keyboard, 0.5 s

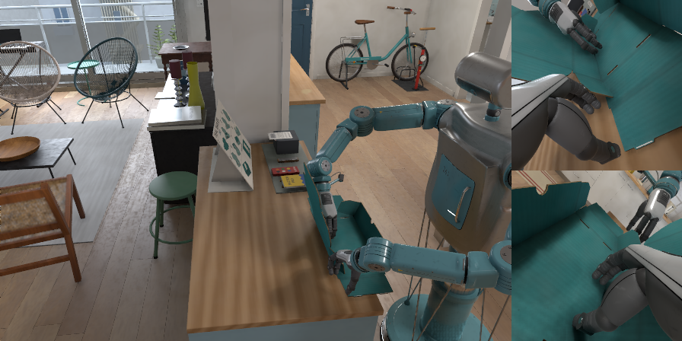R 238 861 1061, 0 100 0, 11 0 -99, 62, tips 16 7 124, 22 83 125, 4 85 125. L 237 847 806, -18 98 -2, 33 4 -94, 62, tips 15 -8 124, 20 -85 126, 4 -86 125. Base. Camera 1737, -1 50 86, 100 2 0

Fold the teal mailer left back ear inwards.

R> z2 thumb -1 1 0 index 0 2 0 middle -1 1 1 L> d33 r3 w65 k3 e11 j4 index 1 -1 0
